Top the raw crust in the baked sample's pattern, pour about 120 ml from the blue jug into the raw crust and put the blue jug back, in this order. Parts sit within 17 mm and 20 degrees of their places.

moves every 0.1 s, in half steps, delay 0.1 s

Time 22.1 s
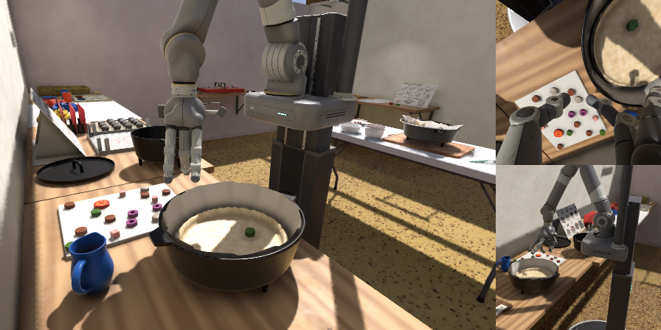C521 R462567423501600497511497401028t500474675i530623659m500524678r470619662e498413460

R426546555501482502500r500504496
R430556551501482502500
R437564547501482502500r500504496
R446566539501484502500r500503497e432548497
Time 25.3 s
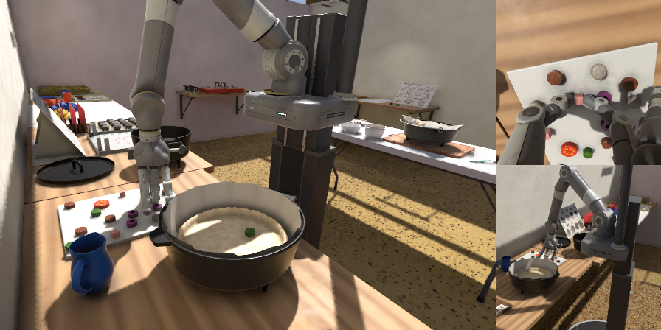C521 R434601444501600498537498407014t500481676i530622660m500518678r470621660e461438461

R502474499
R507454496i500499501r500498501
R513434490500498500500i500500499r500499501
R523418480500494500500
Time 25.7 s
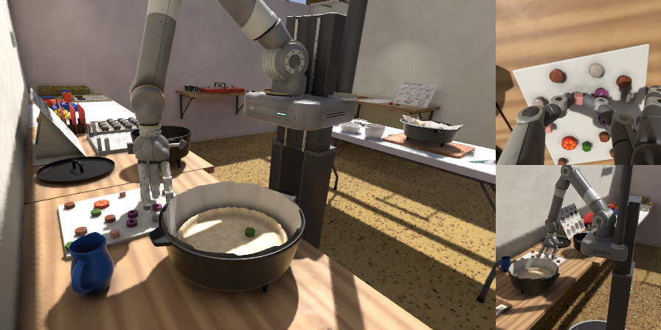C521 R434595444501600498537498407014t500481676i530620661m500518678r470619662e465434462

R539414471500492500500i500500499
R551422460499492498500i500499501
R562434451501492497500
R572450444501492497500
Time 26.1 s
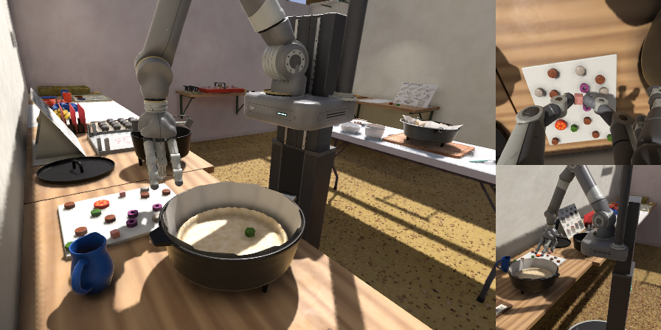C521 R444575437500600498543498410014t500481676i530619661m500518678r470618662e484418465

R579466437500492500500
R581480436500492500500
R583490435499492498500
R585496434499492498500
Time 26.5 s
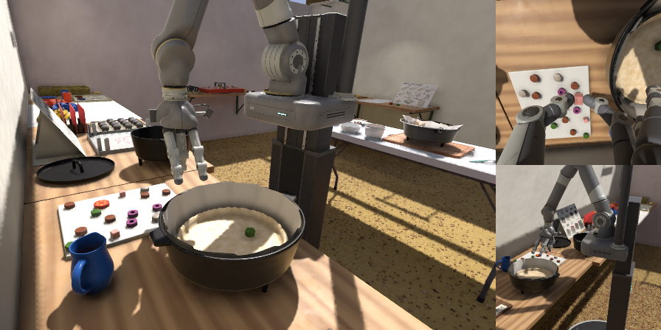C521 R459569425500600498547498412014t500481676i530618662m500518678r470618662e494414461

R585498434499492498500
R585500434499492498500
R581502436499492498500
R575508442499492498500e530506460
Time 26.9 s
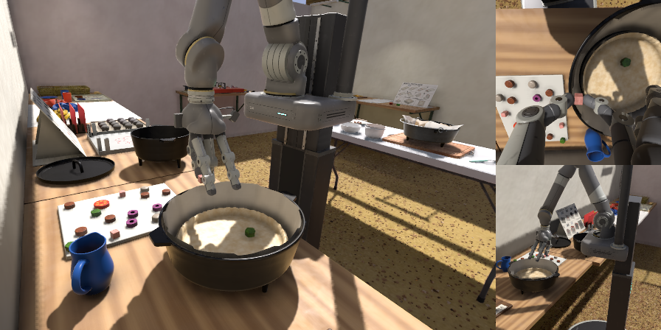C521 R480568409501600498553498415014t500481676i530618662m500518678r470618662e503414453

R567512449499494498500e525508459
R551516460499496498500e514510467
R534516474499496498500e506512474
R519512485e501508486
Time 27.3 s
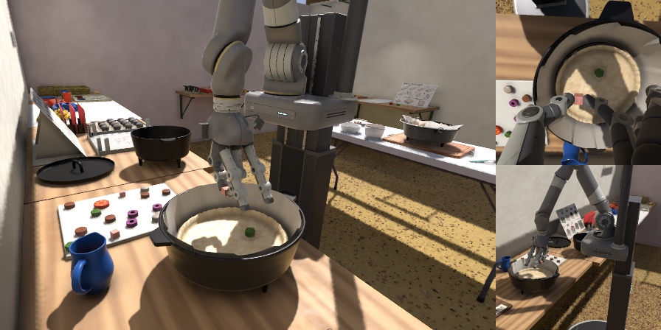C521 R493571398502600498557497418014t500481676i530618662m500518678r470618662e508416445

R509506492e499504494
Re499500498
hold
hold
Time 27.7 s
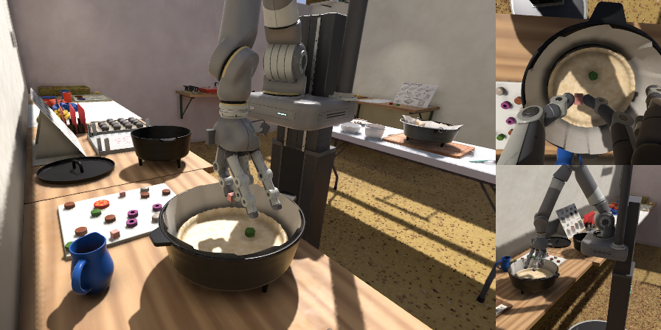C521 R495572397502600498557497418014t500481676i530618662m500518678r470618662e508416444

hold
R500532500
R500562500500498500500
R500578500
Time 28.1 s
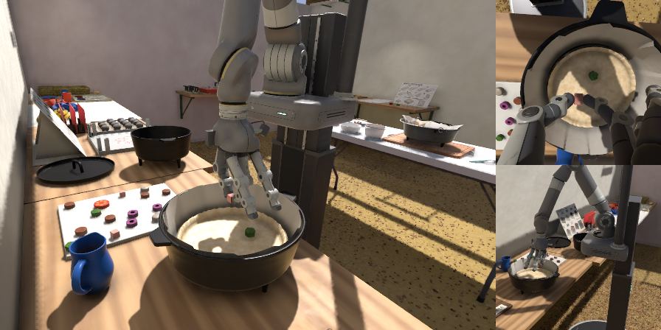C521 R495577397502600498557497418014t500481676i530618662m500518678r470618662e505420438

R498576501
R499558503
R500536500
R500516500
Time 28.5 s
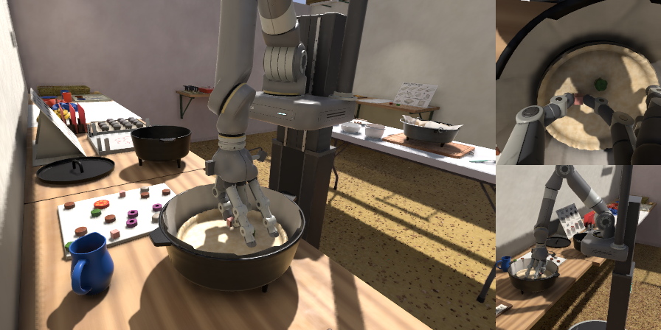C521 R495591397502600498558497419014t500481676i530618662m500518678r470618662e501428429

hold
hold
R500500500
Rt500501500m500498499
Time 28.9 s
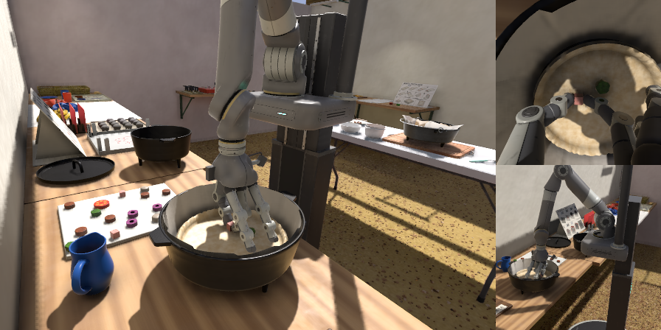C521 R495593397502600498558497419015t500480676i530618662m500519678r470618662e501429428

Rm500499500
Rt500499500m500501500
Rt500498500m500502500
Rt500496500m500504500
Rt500495500m500505500
Rt500494500i500503498r500503498
Rt500494500i500505496r500505496
Rr500505496
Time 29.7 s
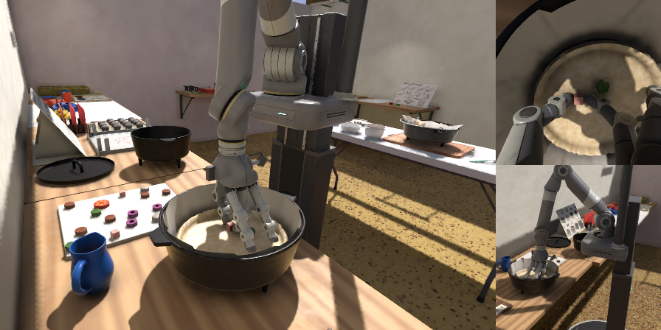C521 R495593397502600498558497419025t500475676i530620661m500524678r470620661e501429428

Rt500497500i500503497
R500498500r500502498
R499482498i500504496
R498464497t500501500
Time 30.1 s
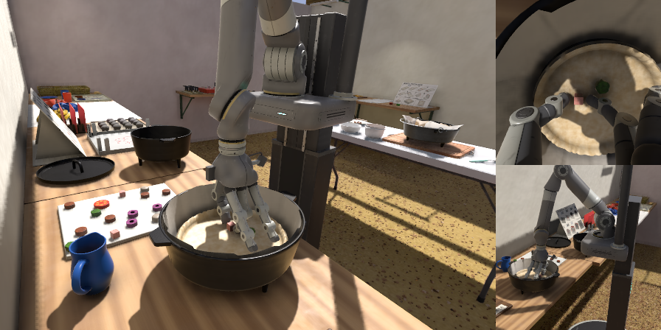C521 R495592397502600498558497419029t500472676i530621660m500524678r470623659e501428429

R497440495i500505496r500503497
R492422493500498500500i500503497
R472418491500486500500i500503497
R448426488500476500500
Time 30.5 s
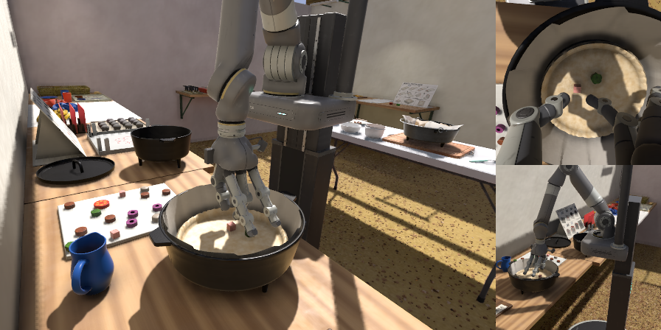C521 R494580396502600497559497419028t500473676i530624658m500524678r470622660e504421437

R423448486502472499500
R408474487503470501500
R399492488501470502500
R397498489500470500500
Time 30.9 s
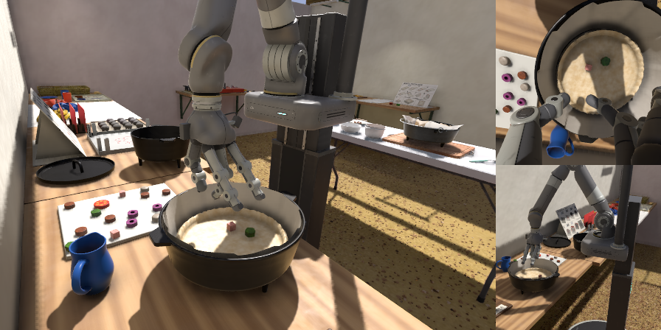C521 R476568393502600498576498435028t500473676i530625657m500524678r470622660e495419447

R397500489500470500500
R397502489500472500500
R397502489500472500500
R397506489499472503500
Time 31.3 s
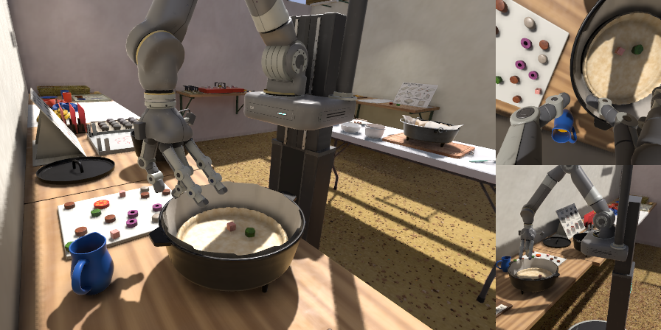C521 R457568390503600499587497451028t500473676i530625657m500524678r470622660e485424448

R400512489499472503500
R402520488501470502500
R405532489500470500500
R409542489498472501500
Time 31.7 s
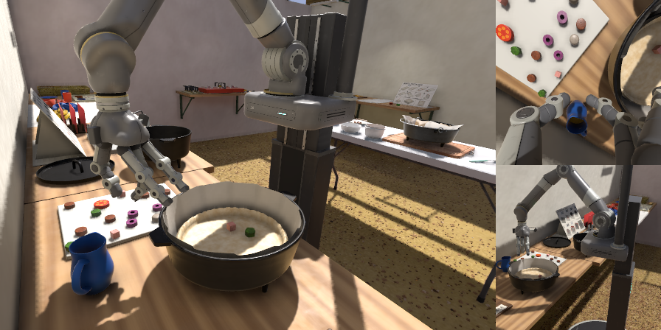C521 R434571388503600500596497472028t500473676i530625657m500524678r470622660e472434448

R412550490499472503500
R419556490499472503500
R432560490499472503500
R443558493499476503500
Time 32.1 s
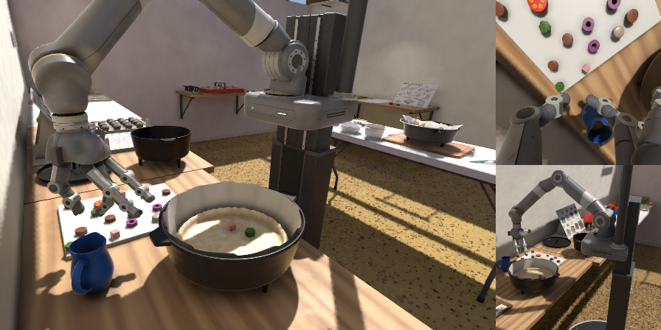C521 R413583385503600501600497497028t500473676i530625657m500524678r470622660e457454445

R458548494498482501500
R472536495498488501500
R485520497499492503500
R494510497499496503500
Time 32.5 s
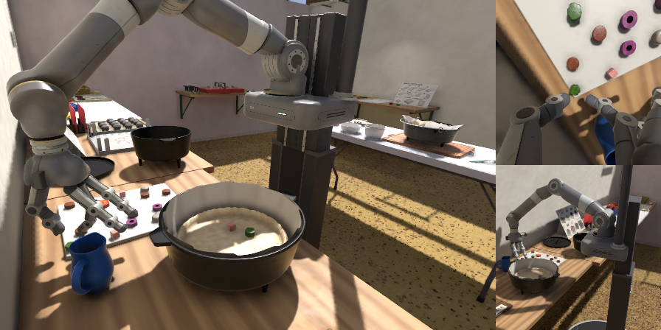C521 R405592384503600501600497509028t500473676i530625657m500524678r470622660e453463444

hold
hold
hold
hold
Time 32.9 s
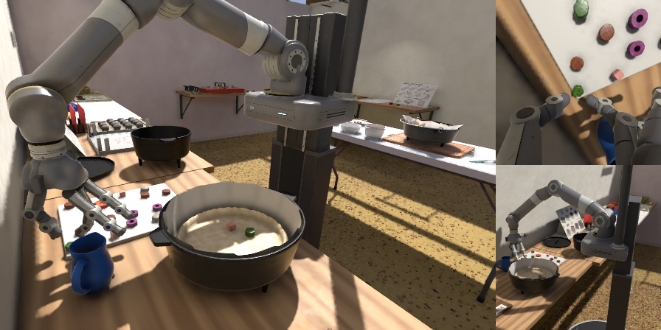C521 R404594384502600501599498511028t500473676i530625657m500524678r470622660e453464443

R501524502
R499546503
R498542501
R499520498
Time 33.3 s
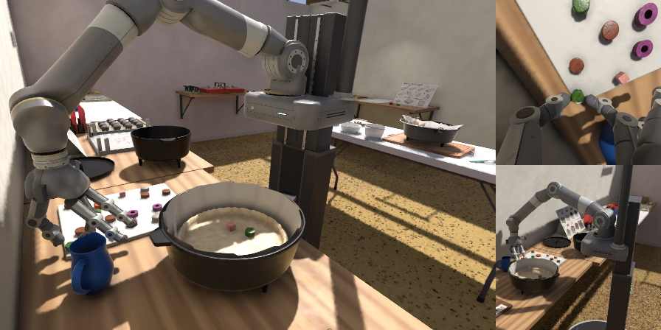C521 R404600384502600501599498511028t500473676i530625657m500524678r470622660e452467443

R502506499
hold
hold
R501500502t500505500m500494500r500503497
